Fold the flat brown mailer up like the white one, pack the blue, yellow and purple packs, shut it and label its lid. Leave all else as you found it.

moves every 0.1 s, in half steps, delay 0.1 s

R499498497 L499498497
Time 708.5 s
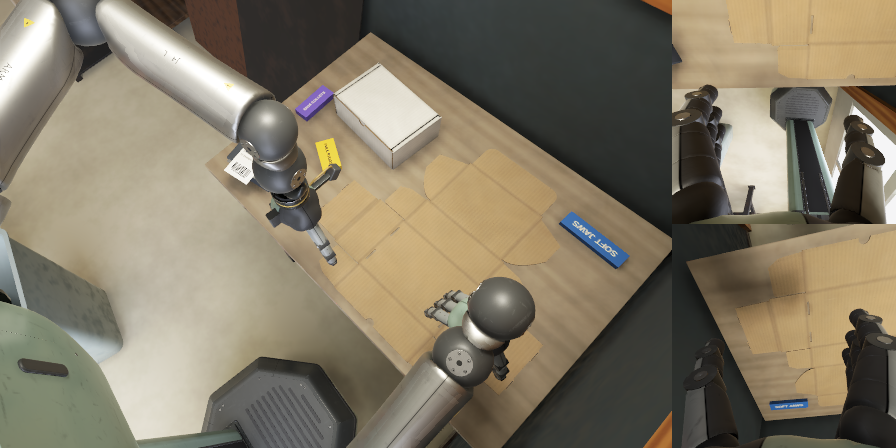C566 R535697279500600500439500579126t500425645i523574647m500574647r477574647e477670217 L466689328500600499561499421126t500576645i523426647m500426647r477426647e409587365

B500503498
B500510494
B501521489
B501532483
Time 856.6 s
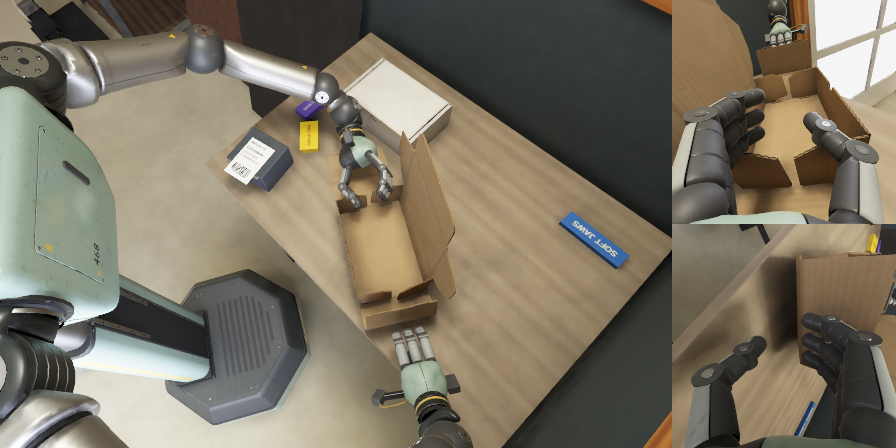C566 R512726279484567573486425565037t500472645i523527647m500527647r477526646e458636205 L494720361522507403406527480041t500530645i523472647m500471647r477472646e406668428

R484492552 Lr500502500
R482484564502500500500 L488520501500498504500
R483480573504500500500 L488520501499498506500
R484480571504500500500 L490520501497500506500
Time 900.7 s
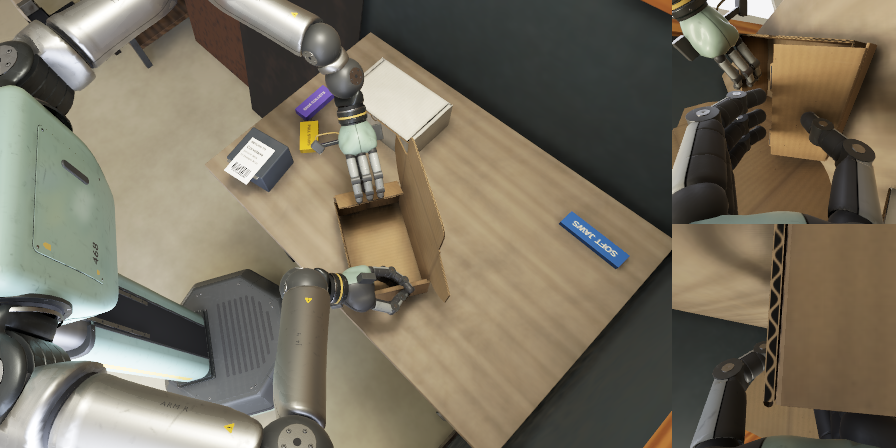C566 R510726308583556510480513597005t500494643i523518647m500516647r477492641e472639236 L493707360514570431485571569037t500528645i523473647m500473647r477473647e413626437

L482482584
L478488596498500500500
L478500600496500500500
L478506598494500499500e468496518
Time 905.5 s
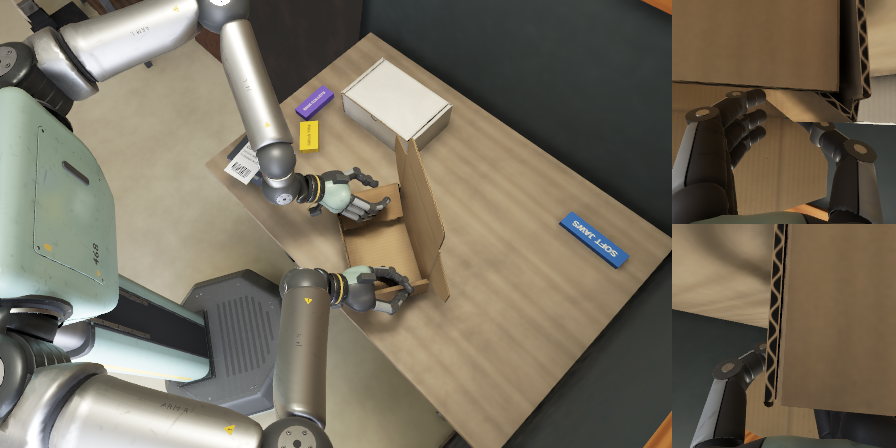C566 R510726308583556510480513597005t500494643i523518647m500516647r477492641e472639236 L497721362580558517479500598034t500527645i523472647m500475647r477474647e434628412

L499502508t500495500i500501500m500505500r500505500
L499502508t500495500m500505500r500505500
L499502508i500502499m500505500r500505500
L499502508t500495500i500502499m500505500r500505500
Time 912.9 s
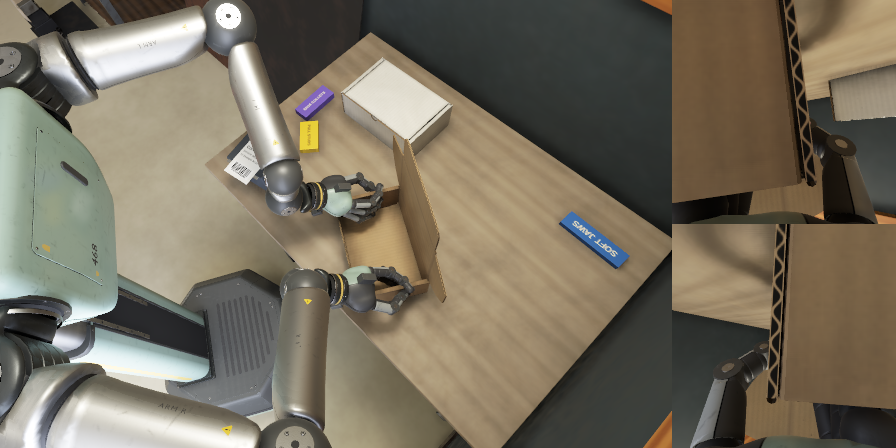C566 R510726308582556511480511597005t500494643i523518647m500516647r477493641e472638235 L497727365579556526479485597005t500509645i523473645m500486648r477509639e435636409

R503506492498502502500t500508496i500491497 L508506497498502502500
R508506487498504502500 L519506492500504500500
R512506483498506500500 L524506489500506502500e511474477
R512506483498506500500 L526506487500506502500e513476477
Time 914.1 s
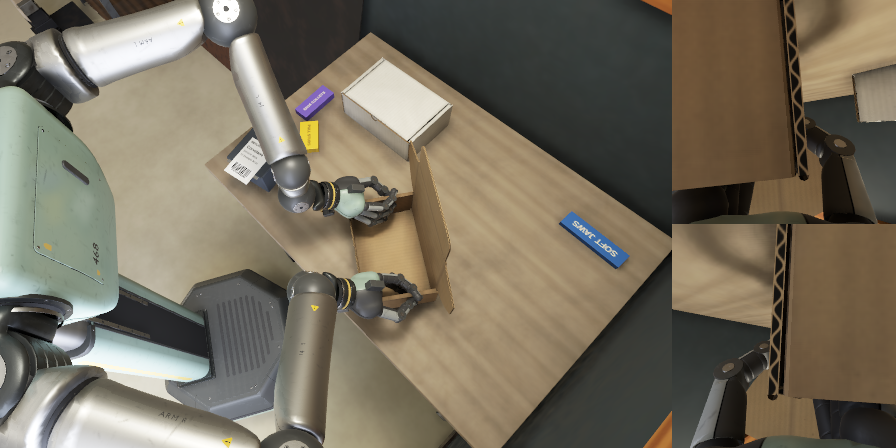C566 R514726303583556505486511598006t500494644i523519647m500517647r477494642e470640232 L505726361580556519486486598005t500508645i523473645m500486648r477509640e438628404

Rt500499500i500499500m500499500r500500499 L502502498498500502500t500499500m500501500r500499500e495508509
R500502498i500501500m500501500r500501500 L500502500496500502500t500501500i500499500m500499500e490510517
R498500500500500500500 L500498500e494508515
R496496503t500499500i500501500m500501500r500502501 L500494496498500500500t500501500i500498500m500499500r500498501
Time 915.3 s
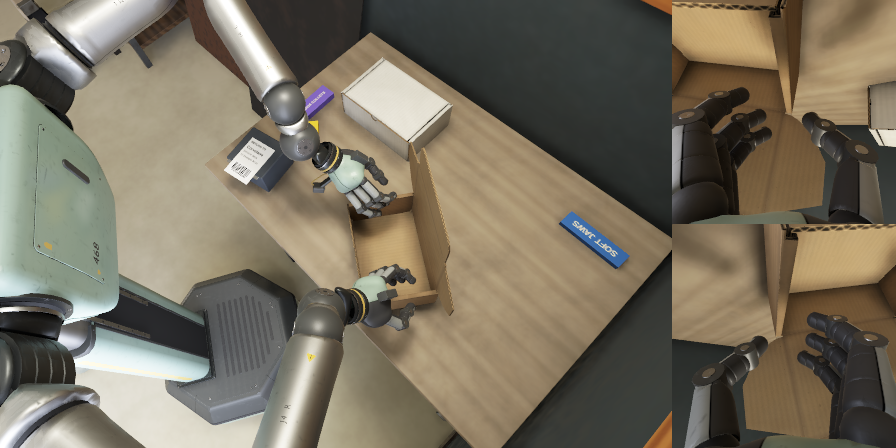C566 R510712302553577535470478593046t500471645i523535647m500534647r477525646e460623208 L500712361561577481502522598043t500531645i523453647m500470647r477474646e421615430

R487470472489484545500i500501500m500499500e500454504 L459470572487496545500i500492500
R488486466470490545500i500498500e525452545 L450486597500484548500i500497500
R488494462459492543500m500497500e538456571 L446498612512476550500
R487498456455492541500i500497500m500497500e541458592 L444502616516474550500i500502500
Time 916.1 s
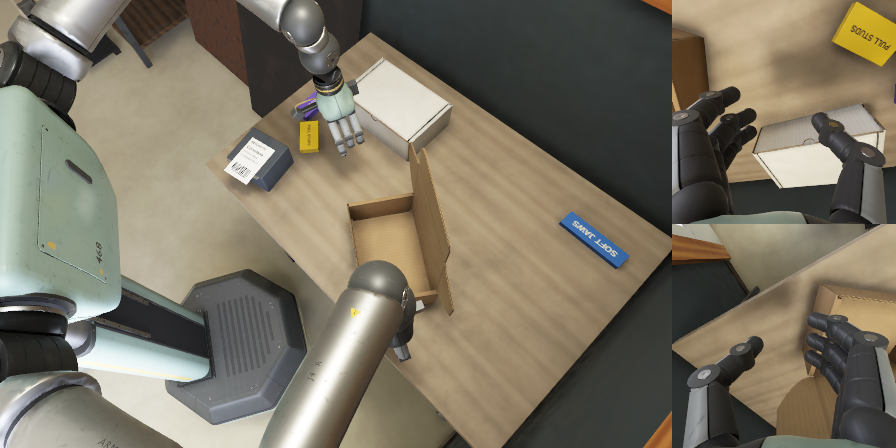C566 R502709281501600502466499594045t500469644i523532647m500531647r477530647e466608221 L478709405506600497462505592059t500539645i523448647m500463647r477462646e411605436

R480500449 L441502608504470515500i500503500e460512533
R489500475 L443504610503468506500i500503500e449512538
L445504606502470502500i500503500e441510539
L445506608500470500500i500503500e437508537
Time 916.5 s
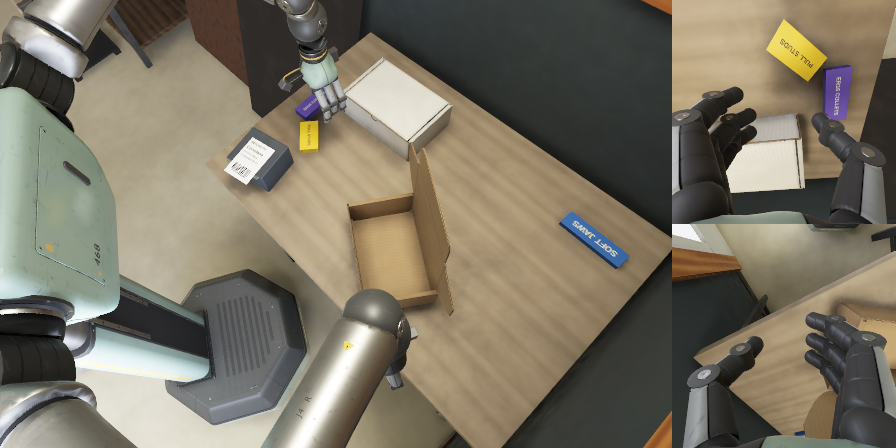C566 R499709274500600500466500594045t500468644i523531647m500531647r477530647e463608216 L466710429500600499441500581059t500539645i523451647m500463647r477462646e399607445

L448512599500470500500i500504500e444518532
L459536570502478500500e467540522
R496500498 L475560541502488500500i500504500
L490560517i500503500
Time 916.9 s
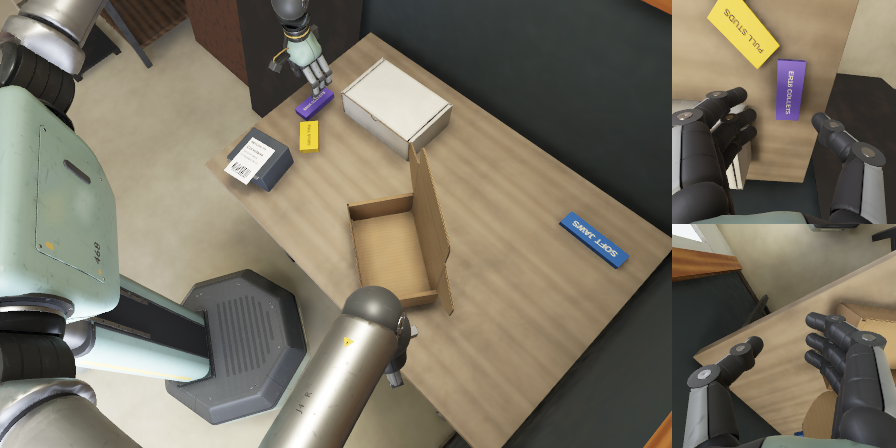C566 R499709275500600500466500594045t500468644i523531647m500531647r477530647e464608216 L458716445500600499429501571059t500539645i523455647m500463647r477462646e390612450

L498544504502498500500i500503500
L498524498i500503500e508520499
Li500503500
Li500504500
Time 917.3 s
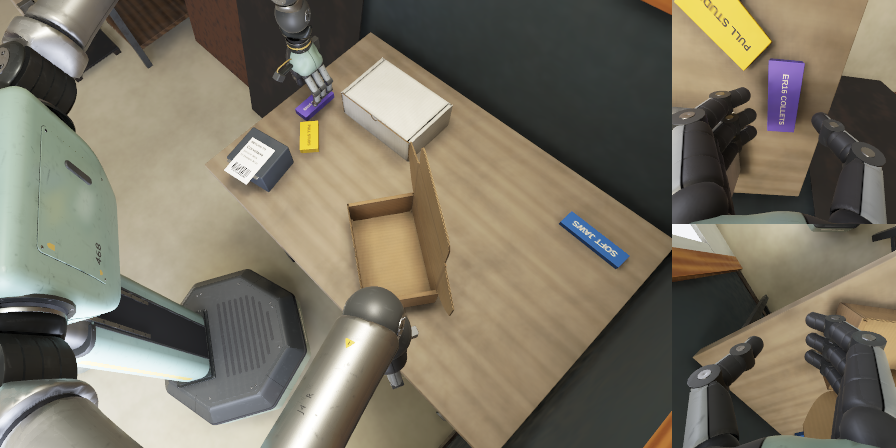C566 R499709274500600500466500594045t500468644i523531647m500531647r477530647e464609216 L457725446500600500428500570059t500539645i523458647m500463647r477462646e391618450

hold
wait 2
Li500501500
R498498496
L498496500
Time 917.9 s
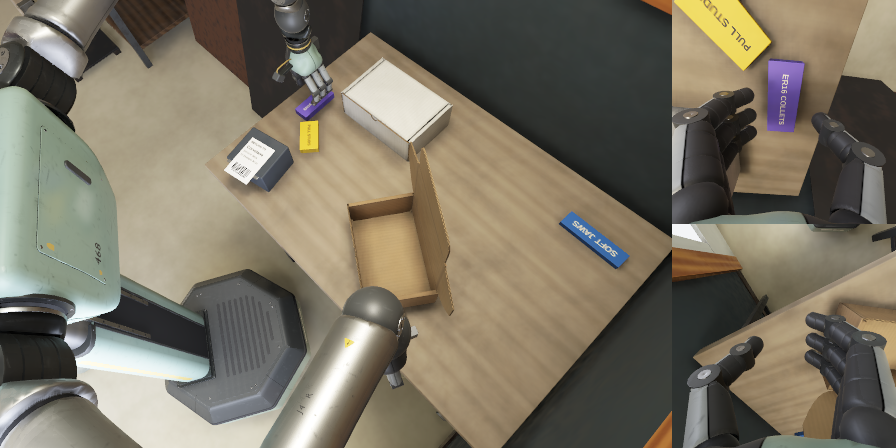C566 R499709274500600500466500594045t500468644i523531647m500531647r477530647e463609216 L457725446500600500428500570059t500540645i523461647m500463647r477462646e391618450

hold
hold
hold
L502520502t500502500i500499500m500498500r500498500
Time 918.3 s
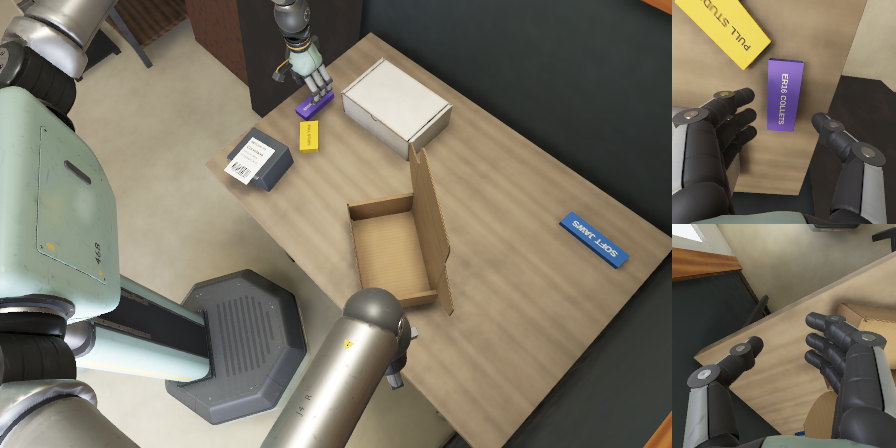C566 R499709274500600500466500594045t500468644i523531647m500531647r477530647e463609216 L457724446500600500428500570059t500540645i523462647m500463647r477462646e391618450

L505542507500502500500
L505552507
L502552502
L498544500
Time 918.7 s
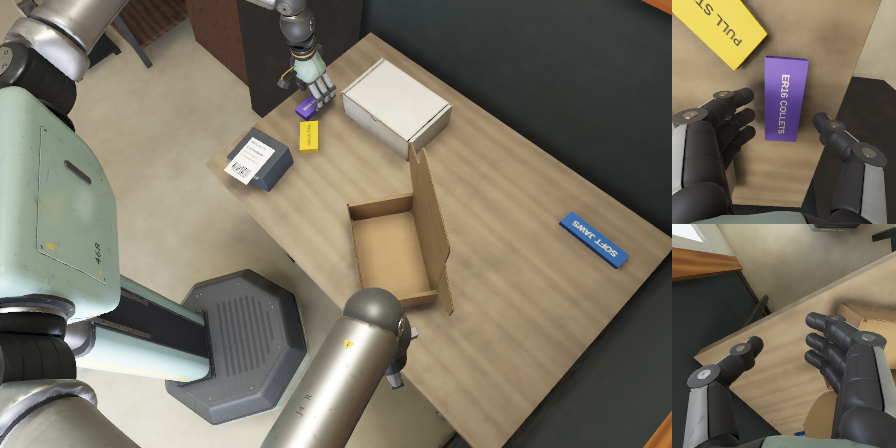C566 R499709274500600500466500594045t500468644i523531647m500531647r477530647e463609216 L458735448499600500429500570062t500541645i523461647m500461647r477461646e394623449

L498530498
L498512498
L498502498
hold
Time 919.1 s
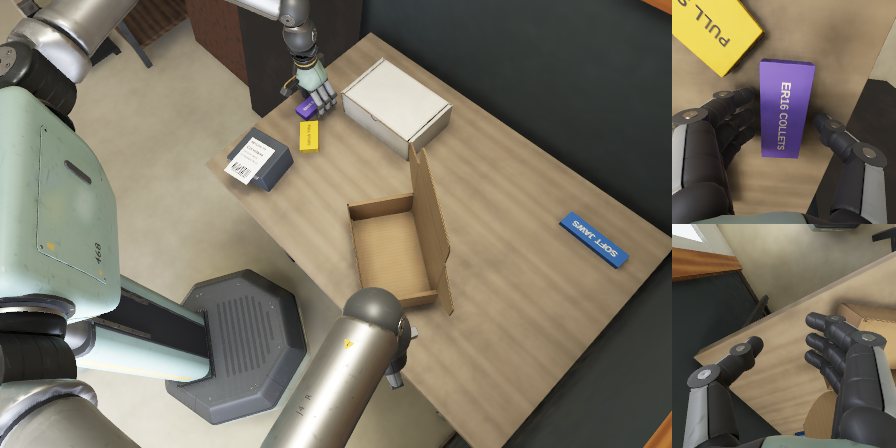C566 R499709274500600500466500594045t500468644i523531647m500531647r477530647e463609216 L458740447500600500429500570062t500541645i523461647m500461647r477461646e396625449

hold
Lt500498500i500502500m500502500r500502500
Lt500495500i500505500m500505500r500505500
hold
Lt500495500i500505500m500505500r500505500
Lt500495500i500505500m500505500r500505500
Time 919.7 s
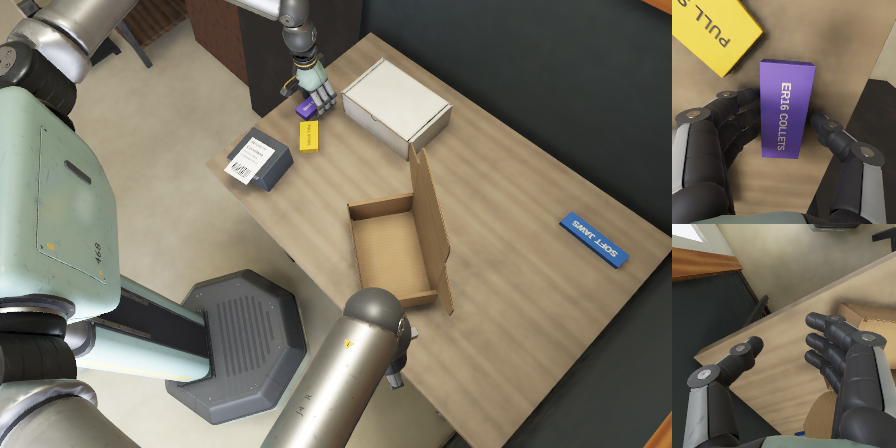C566 R499709274500600500466500594045t500468644i523531647m500531647r477530647e463609216 L458739447500600500429500570054t500537645i523465647m500465647r477465646e395625449

Lt500495500i500505500m500505500r500505500
Lt500494500i500505500m500505500r500505500
Lt500494500i500505500m500506500r500505500
Lt500494500i500505500m500506500r500505500
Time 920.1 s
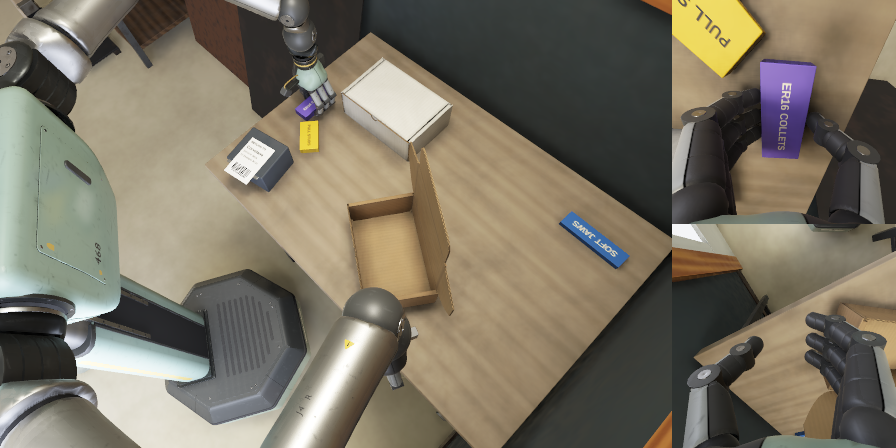C566 R499709274500600500466500594045t500468644i523531647m500531647r477530647e463609216 L458739447500600500429500570044t500532645i523470647m500471647r477470646e395625449

Lt500499500i500505500m500502500r500505500
Lt500496499i500501499m500502499r500501500
Lt500492498i500503499m500503499r500502500
Lt500487497i500504499m500505499r500503499
Lt500487497i500505499m500506499r500505499
R494498497 L498492498i500506499m500507499
R477498493 L498466498t500488497r500506499
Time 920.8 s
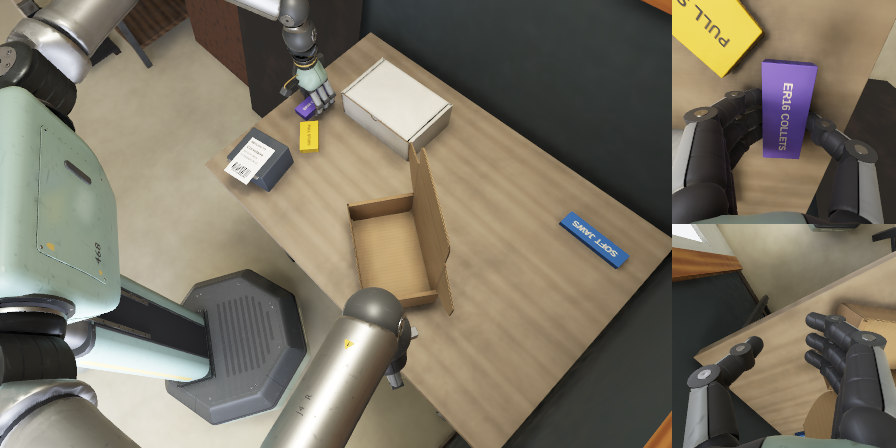C566 R499709274500600500466500594045t500468644i523531647m500531647r477530647e463609216 L458739448500600500429500570040t500530645i523472647m500472647r477472647e395625449

R457498489 L498434498i500507499
R453498486 L498402498e485454504
R459498487 L499388492500502500500e486446502
R477500491 L514396463500508500500
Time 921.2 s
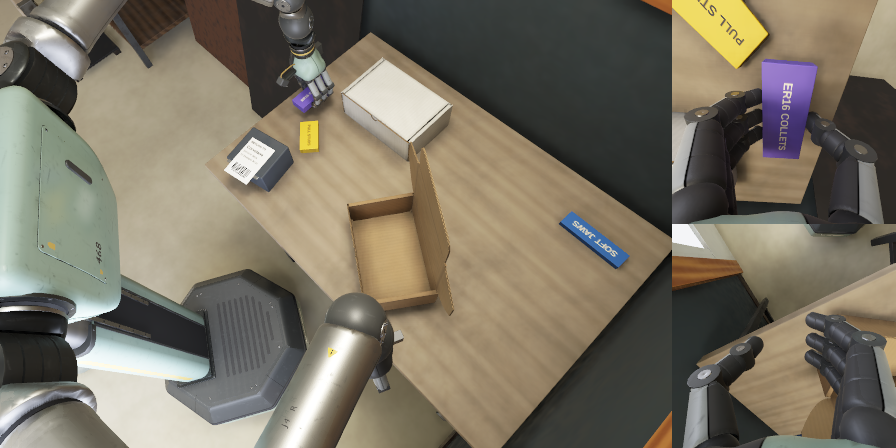C566 R491709272500600500466500594045t500468644i523531647m500531647r477530647e460609211 L458724447500600500429500570040t500530645i523472647m500472647r477472647e390616450

L528418431500516502500
R500500498 L542454402500524502500
L548486383500530500500e571484460
L549498373500532500500e580488451
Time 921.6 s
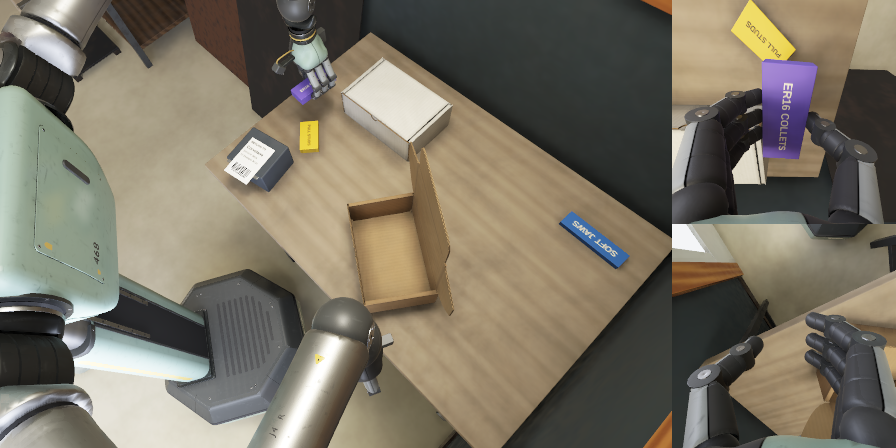C566 R490709272500600500466500594045t500468644i523531647m500531647r477530647e460609210 L464710434500600500437500578040t500530645i523472647m500472647r477472647e396611447

L549498373500530500500e583494443
L547500373500530500500e584498436
L547500375500528500500e581498429
L549498377498524500500e577504425
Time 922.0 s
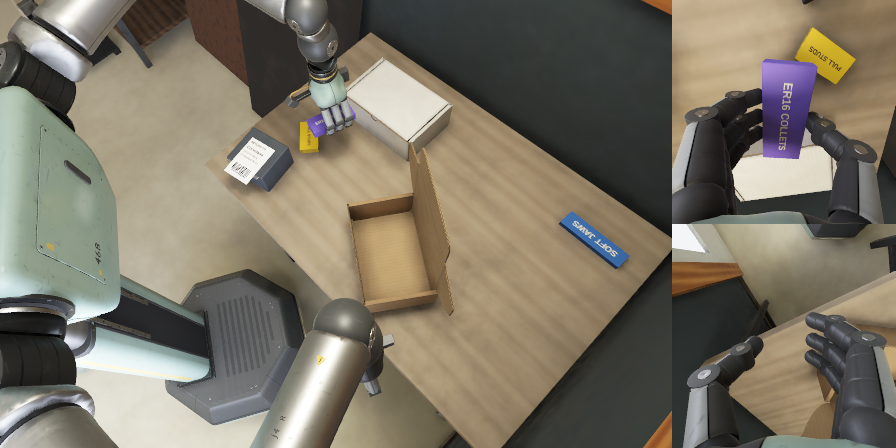C566 R490709271500600500466500594045t500468644i523531647m500531647r477530647e460609210 L475710406499600500458500591040t500530645i523472647m500472647r477472647e413609436

L549498379498520500500e574504416
L548500381500516498500e569508412
L546498381500514498500e564508405
L544500384500512500500e559510396
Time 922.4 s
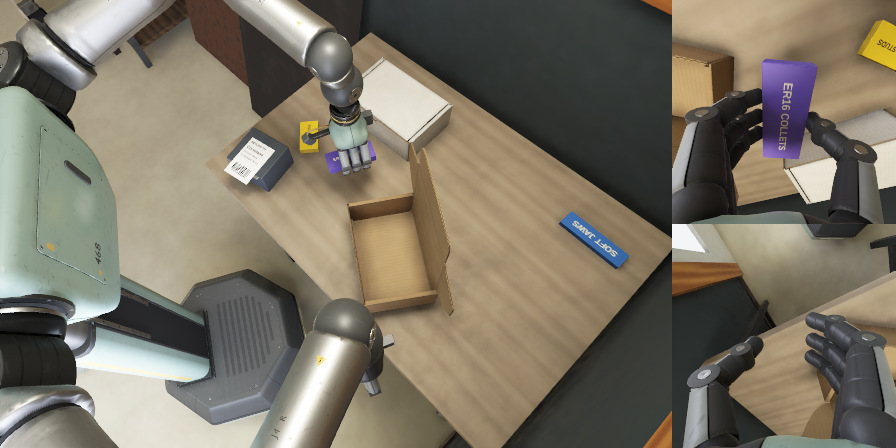C566 R490709271500600500466500594045t500468644i523531647m500531647r477530647e460609210 L487711376499600500474500596040t500530645i523472647m500472647r477472647e432610412

L546500385500510498500e551512393
L546502385498510498500e544514386
L543512392498512500500
L536538420500510500500
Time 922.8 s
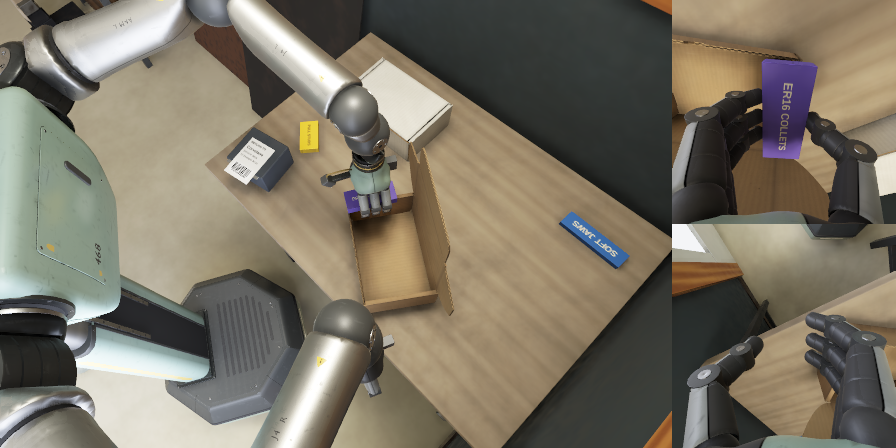C566 R490709271500600500466500594045t500468644i523531647m500531647r477530647e460609210 L498712350499600500482500598040t500530645i523472647m500472647r477472647e442613388

L526564449
L515576480500502498500
L506576499
L503564506
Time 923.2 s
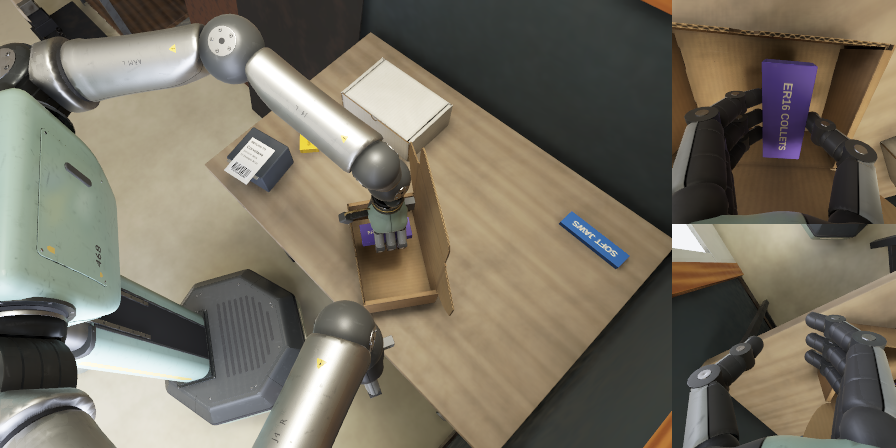C566 R490709271500600500466500594045t500468644i523531647m500531647r477530647e460609210 L503726340499600500486500599040t500530645i523472647m500472647r477472647e445626375

L502550504
L500536502
L498526502
L498512502
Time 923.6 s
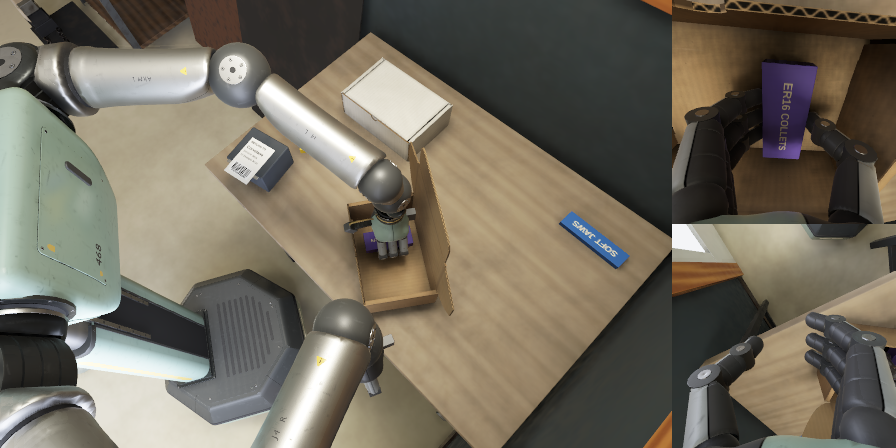C566 R490709271500600500466500594045t500468644i523531647m500531647r477530647e460609210 L504737340499600500486500599040t500530645i523472647m500472647r477472647e444632372

hold
hold
hold
L496496502
hold
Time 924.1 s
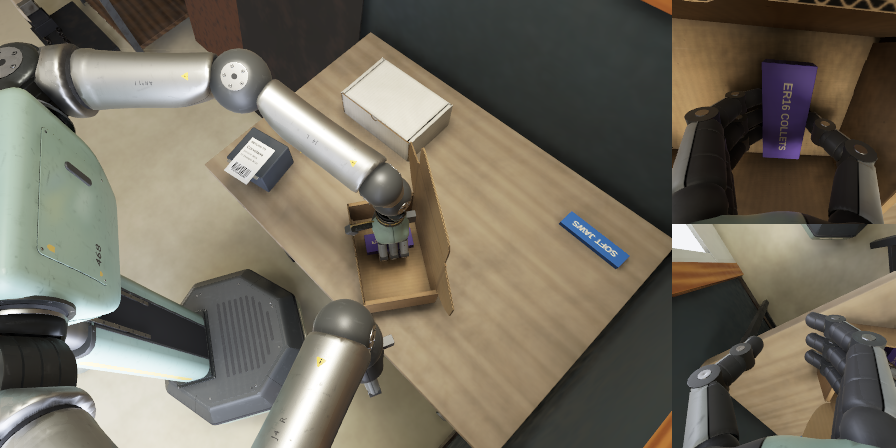C566 R490709271500600500466500594045t500468644i523531647m500531647r477530647e460609210 L504738340500600500486500599040t500530645i523472647m500472647r477472647e444633372

R496498503 L494496503
L493496505
R496496503
hold
hold
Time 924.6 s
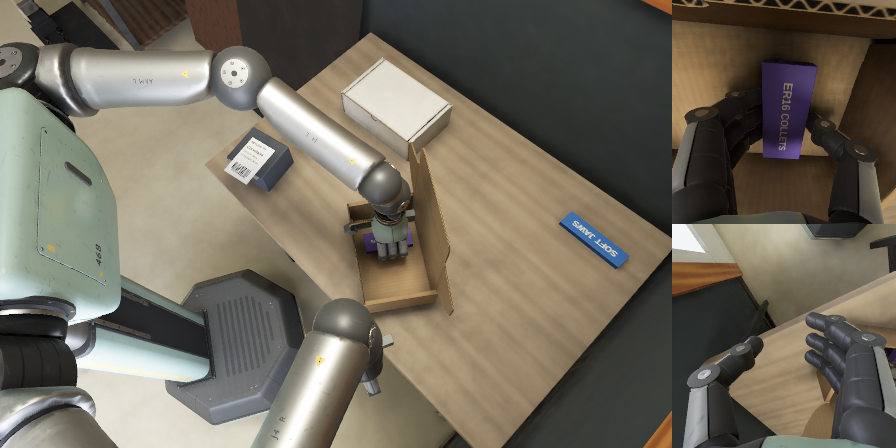C566 R489709272500600500466500594045t500468644i523531647m500531647r477530647e460609210 L504738341500600500486500599040t500530645i523472647m500472647r477472647e444632373

Lt500490498i500505499m500506499
L496498502t500496499i500502499m500503499r500502499
Lt500501500i500499500m500499500r500499500
hold
Lt500501500i500499500m500499500r500499500
Li500499500m500499500r500499500
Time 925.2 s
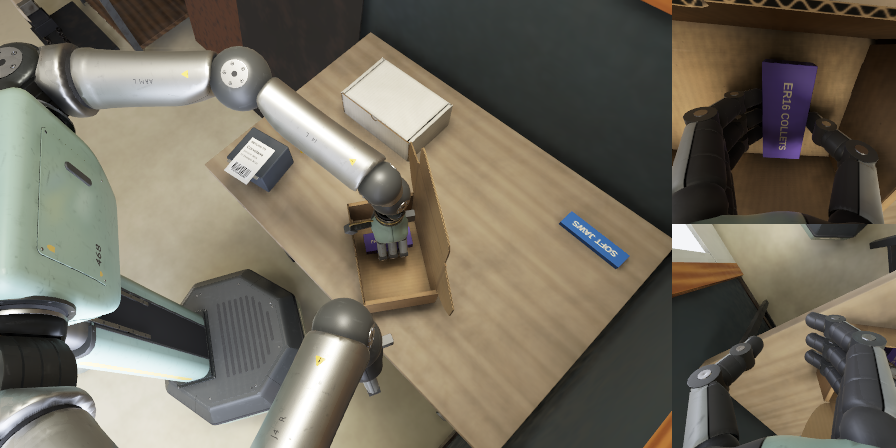C566 R489709272500600500466500594045t500468644i523531647m500531647r477530647e460609210 L504738341500600500486500599043t500532645i523471647m500471647r477471647e444633373

Lt500502500i500498500m500497500r500497500
Lt500505500i500496500m500496500r500496500
hold
Lt500503500m500497500
L496496502t500501500m500499500
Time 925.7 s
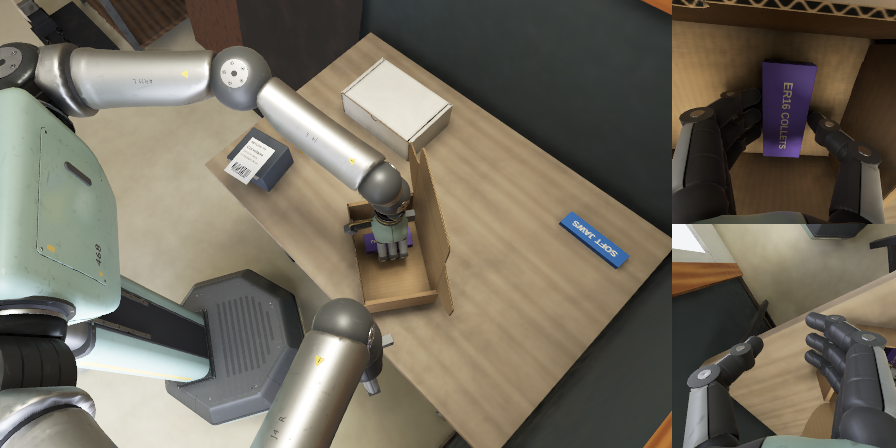C566 R489709272500600500466500594045t500468644i523531647m500531647r477530647e460609210 L504738341500600500486500599051t500536645i523467647m500467647r477467647e444632373

L494472501t500499500
L490442501
L486414500e499440522
L484400502e497430524
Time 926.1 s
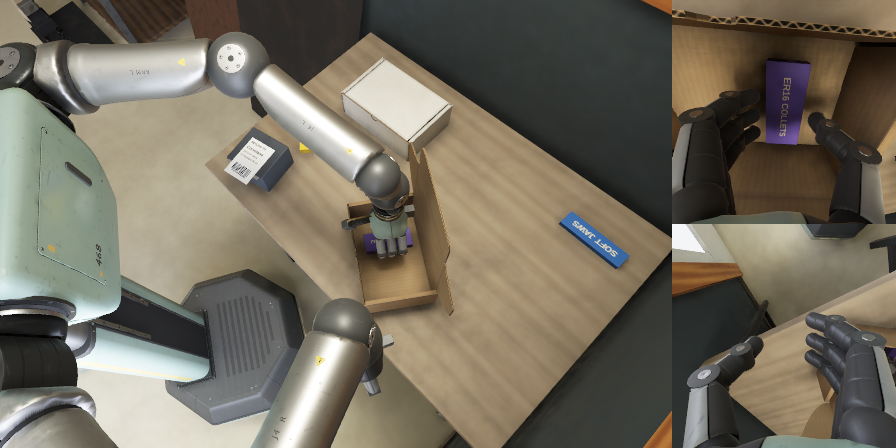C566 R489709272500600500466500594045t500468644i523531647m500531647r477530647e460609210 L503727340500600500486500599051t500535645i523467647m500466647r477467647e444624378

L473400521500506500500
L458414545500516502500
L444446578498528502500
L433480605498538502500
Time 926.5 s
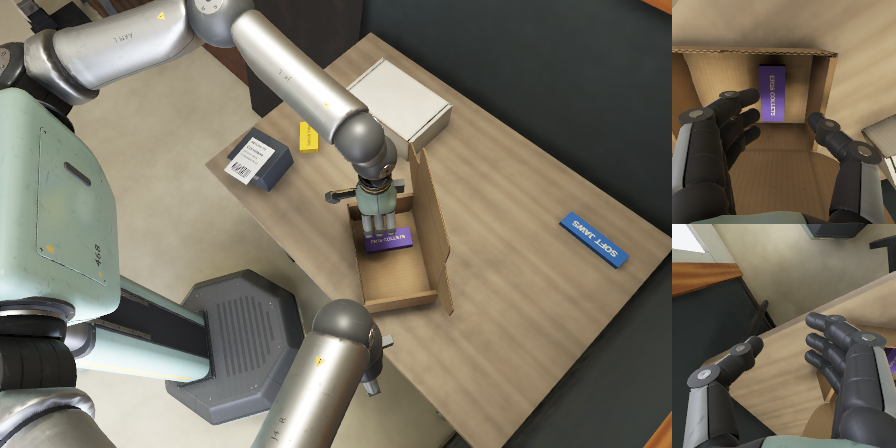C566 R489709271500600500466500594045t500468644i523531647m500531647r477530647e460609210 L495710350500600500498500600051t500535645i523467647m500466647r477467647e440610394

L427498620500542500500e450472613
R498498502 L425502618500544500500e444474602
L428500610500550502500e441478590
L431500607500558502500e438482581
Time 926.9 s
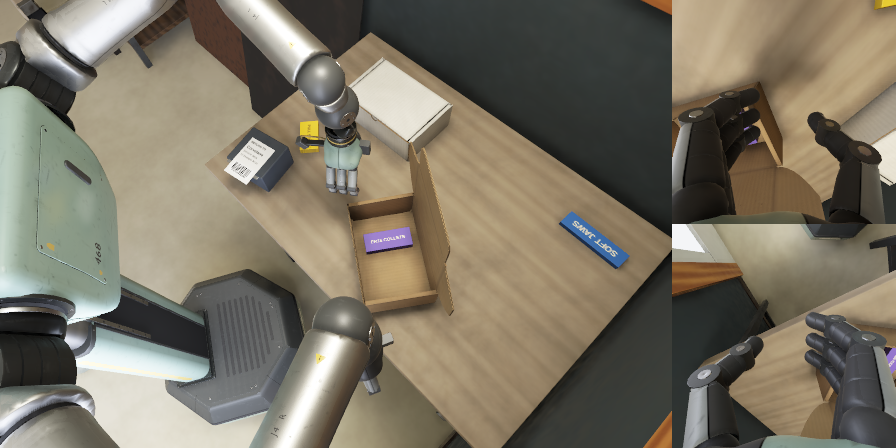C566 R489709272500600500466500594045t500468644i523531647m500531647r477530647e460609210 L480710375500600499532500595051t500535645i523467647m500466647r477467647e427604418

L440500596500562500500e442484568
L448502582500562502500e447494556
L455502571500562502500e452508551
L456500569500562500500e450508546
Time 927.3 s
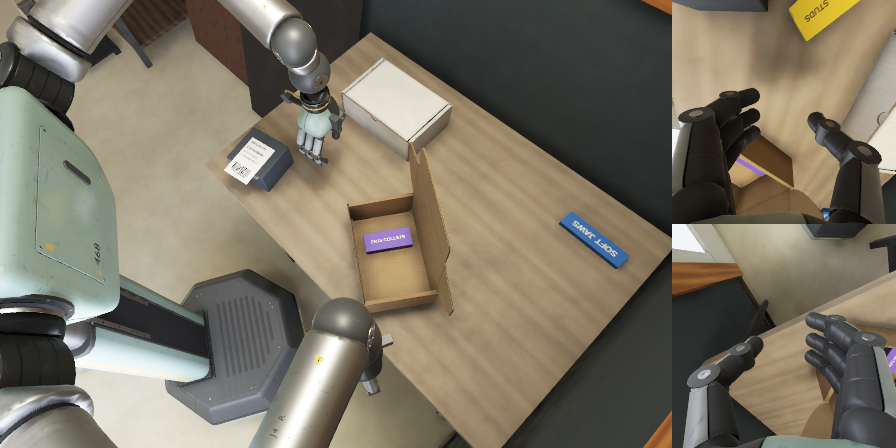C566 R489709272500600500466500594045t500468644i523531647m500531647r477530647e460609210 L468710394500600499571501570051t500535645i523467647m500466647r477467647e414602433

L455500569500562500500e448512546
L455500569500564500500e446514544
L456500567500564500500e447512538
L458502567502562500500e445520538
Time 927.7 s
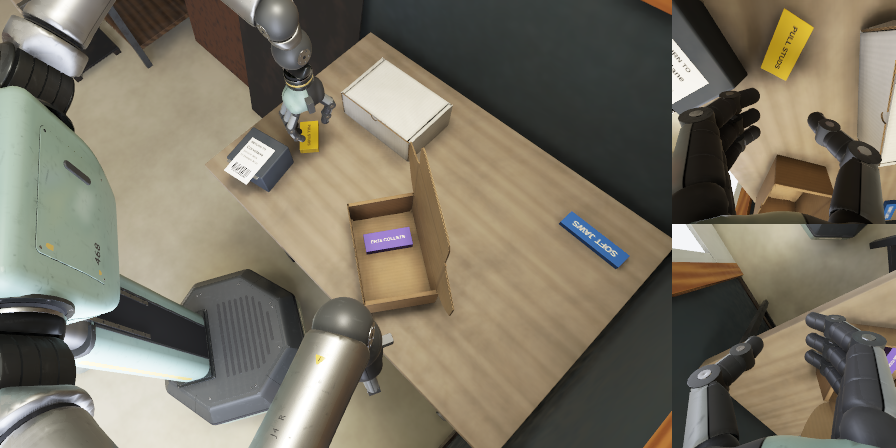C566 R489709272500600500466500594045t500468644i523531647m500531647r477530647e460609210 L459710410500600499596500529051t500535645i523467647m500466647r477467647e401605443

L465524556502550500500e460532529
L473554539500538500500e477544521
L483562520500522500500e497544510
L495554505
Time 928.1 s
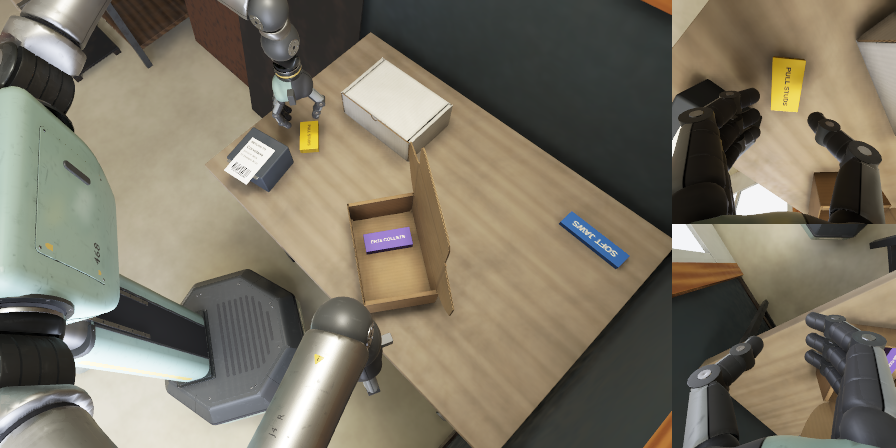C566 R489709272500600500466500594045t500468644i523531647m500531647r477530647e460609210 L453720419500600499600500500051t500535645i523467647m500466647r477467647e394613448

L498532500
L498510498
hold
hold
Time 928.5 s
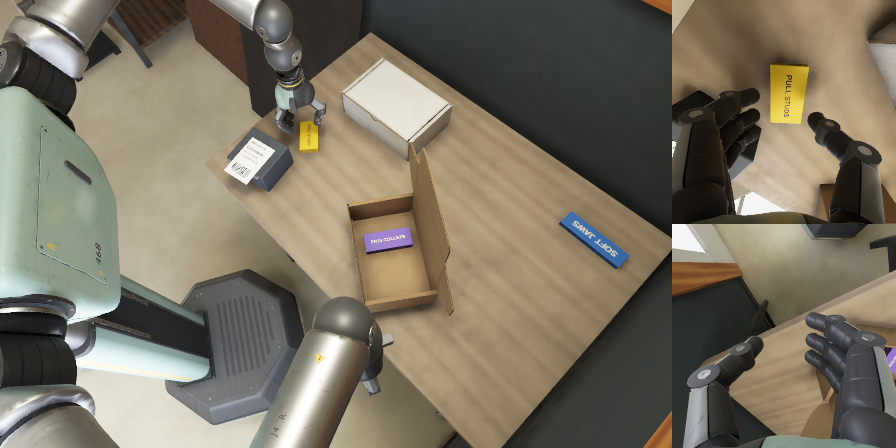C566 R489709272500600500466500594045t500468644i523531647m500531647r477530647e460609210 L454724419500600500600500500051t500535645i523467647m500466647r477467647e395615448

hold
hold
hold
L500500498
hold
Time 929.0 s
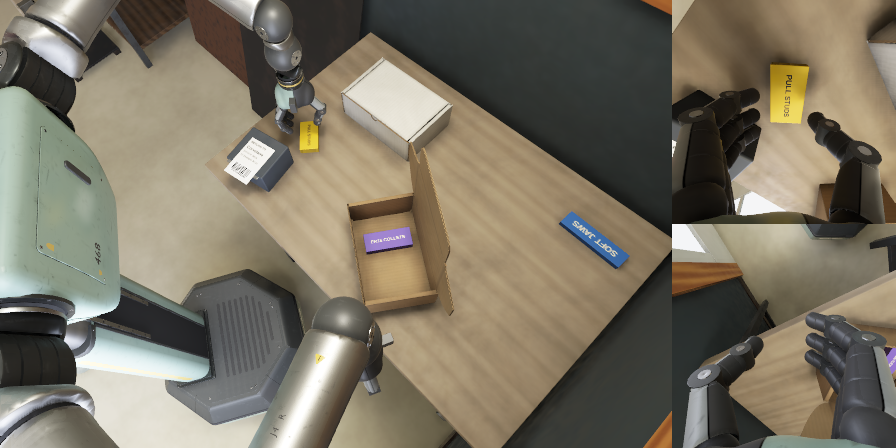C566 R489709272500600500466500594045t500468644i523531647m500531647r477530647e460609210 L454724419500600500600500500051t500535645i523467647m500466647r477467647e395615448

hold
L504512498500496500500t500501500
L508528499500492500500t500504500i500496500m500496500r500496500
L506538501500494500500t500507500i500493500m500493500r500493500
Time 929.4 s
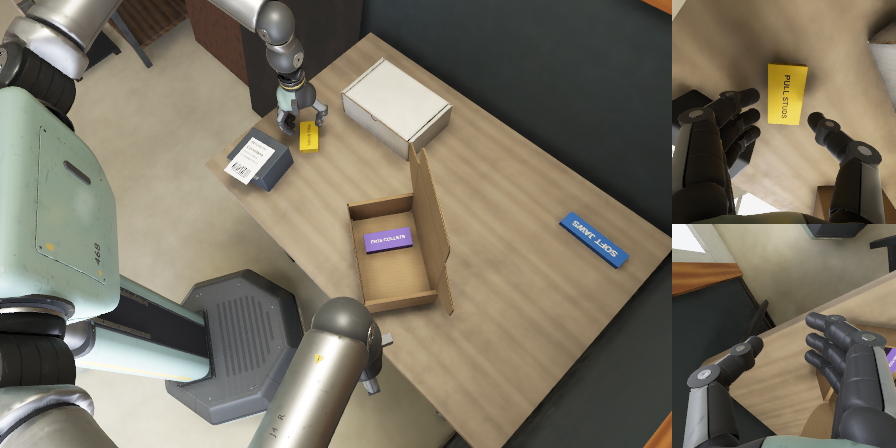C566 R489709272500600500466500594045t500468644i523531647m500531647r477530647e460609210 L455727419500600500600500503052t500536645i523466647m500466647r477466647e397617447

L502542500500496500500t500508500i500492500m500492500r500492500
L500540500e515530494
L498536500e506536499
L496528500
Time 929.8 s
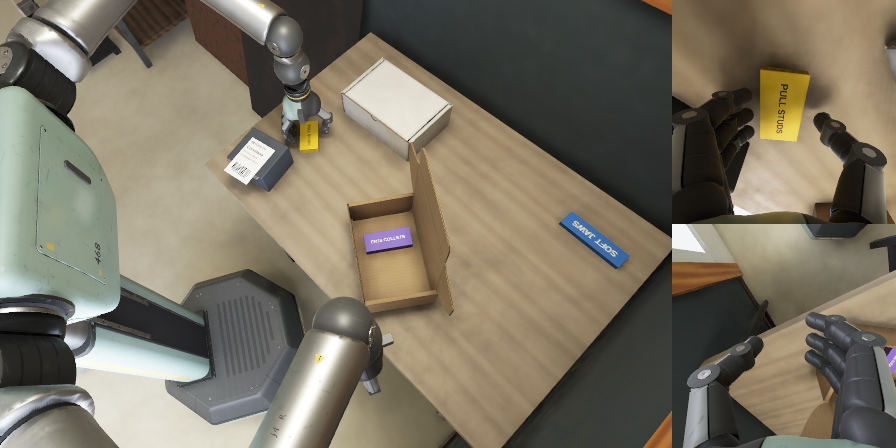C566 R489709272500600500466500594045t500468644i523531647m500531647r477530647e460609210 L456737419499600499600501505066t500543645i523459647m500459647r477459647e400623446

L498518500
L500506498
hold
hold
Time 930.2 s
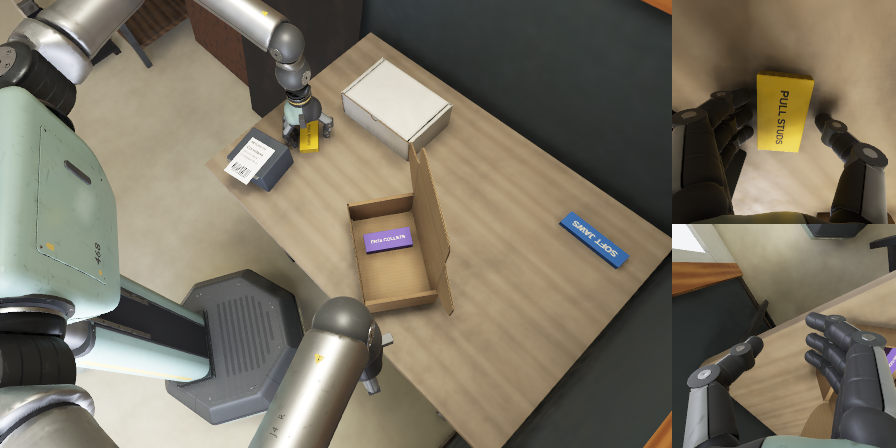C566 R489709272500600500466500594045t500468644i523531647m500531647r477530647e460609210 L455739419500600499600500505067t500543645i523459647m500458647r477458647e400625446

L498498500t500497500i500503500m500503500r500503500
Lt500496500i500505500m500505500r500505500
Lt500495500
Lt500495500i500505500m500505500r500505500
Lt500495500i500505500m500505500r500505500
Lt500495500i500505500m500505500r500505500
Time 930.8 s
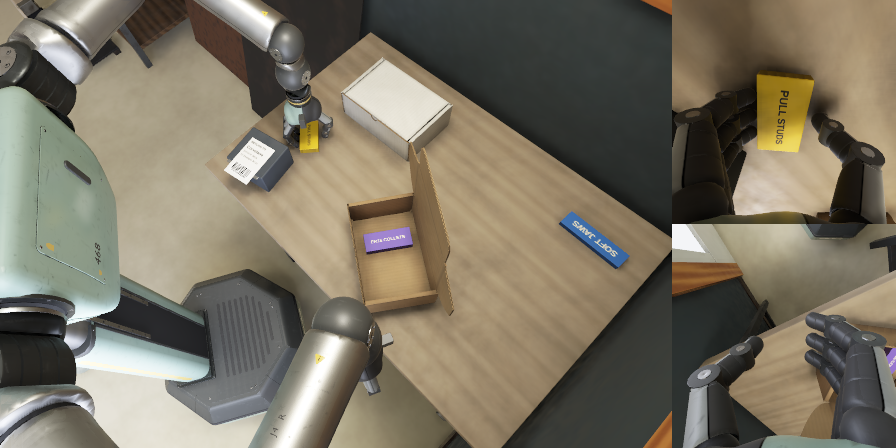C566 R489709272500600500466500594045t500468644i523531647m500531647r477530647e460609210 L455739419500600499600500505056t500538645i523464647m500464647r477464647e400625446

Lt500495500i500505500m500506500r500505500
Lt500494500i500505500m500506500r500499500
Lt500494500i500506500m500506500
Lt500499500i500506500m500501500
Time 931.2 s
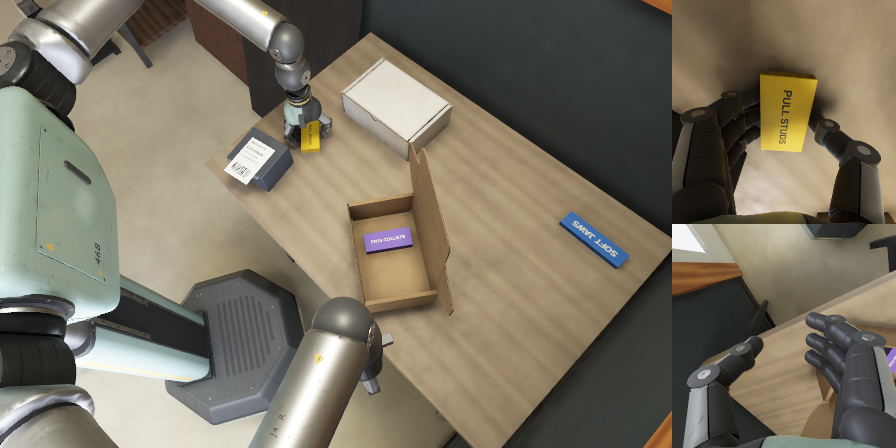C566 R489709272500600500466500594045t500468644i523531647m500531647r477530647e460609210 L455739419500600499600500505047t500534646i523469647m500469647r477466647e400625446

Lt500496499i500502500m500503499r500503500
Lt500492498i500503499m500505498r500506499
Lt500487497i500504498m500507498r500508499
Lt500487497i500505498
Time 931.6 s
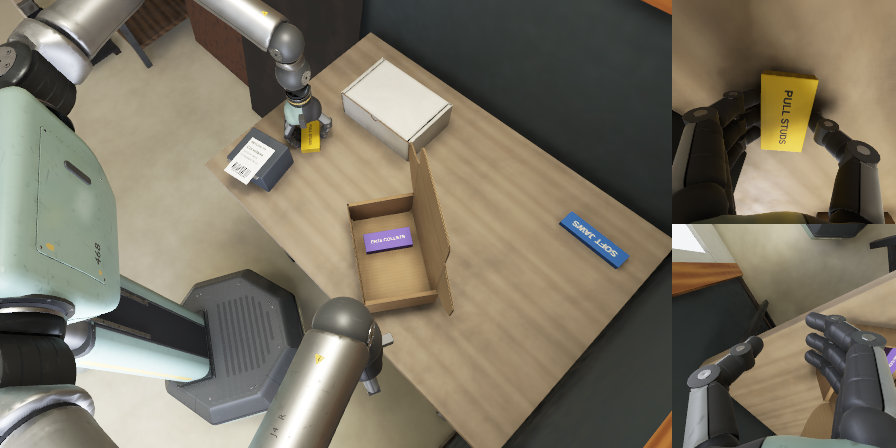C566 R489709272500600500466500594045t500468644i523531647m500531647r477530647e460609210 L455739419500600499600500505046t500533645i523470647m500470647r477469646e400625446

R495498511 L498482500i500506499m500507499
R488498531 L498454500
R485498543 L498424500m500508499r500505499
R487498541 L498402500
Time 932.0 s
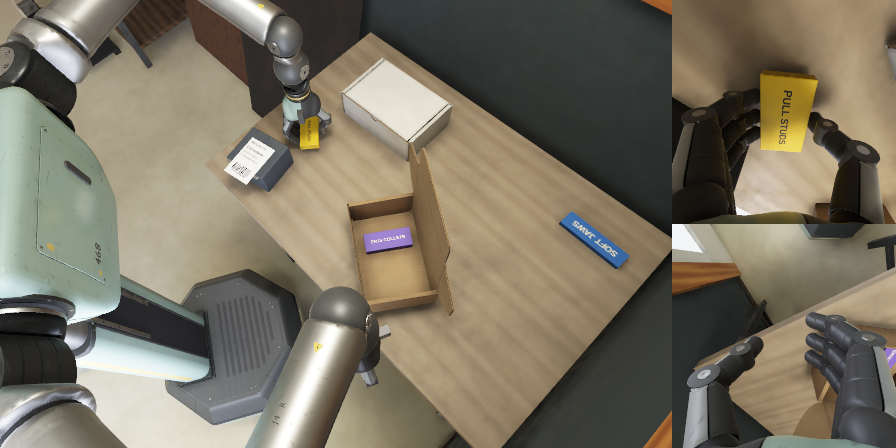C566 R488709278500600500466500594045t500468644i523531647m500531647r477530647e463609214 L456730419500600500600500505045t500532645i523470647m500470647r477469646e397621448

R490500529e515494530 L498394498500490500500
R495500511 L498400498500476500500
L498424498500460500500
L498464498500446502500
